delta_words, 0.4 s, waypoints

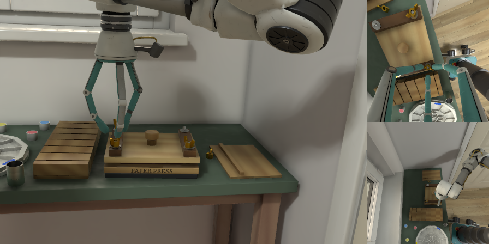R -126 278 809, 0 100 0, -63 0 -77, 28, tips 0 -21 199, 18 10 199, -18 10 199. Base. Camera 380, 2 30 95, 100 -5 0

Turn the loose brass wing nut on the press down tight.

R right 4 down 2 away 2 cw 12 close 9t500506498i493495497m506496498 B500500500
